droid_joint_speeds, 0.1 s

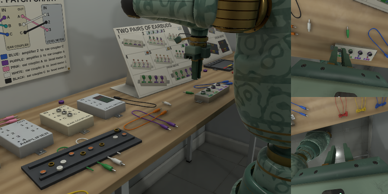R joints 125 100 -104 134 138 -124 63, 308 -415 193, 1 1 -100, 26 -97 -1, 25. L joints 102 19 -105 116 114 -92 134, 379 40 93, 0 2 -100, 17 -98 -2, 14. Torso joints 286. Base. Camera -366 832 405, 76 -55 -35, -59 -81 0

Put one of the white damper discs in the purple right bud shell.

[0.00, 0.00, -0.01, 0.00, -0.02, 0.01, -0.02, 0.78, -0.08, -0.76, 0.11, -0.70, 0.15, -0.11, 0.27, 0.89, 0.002, 0.000, 0.000, 0.00]
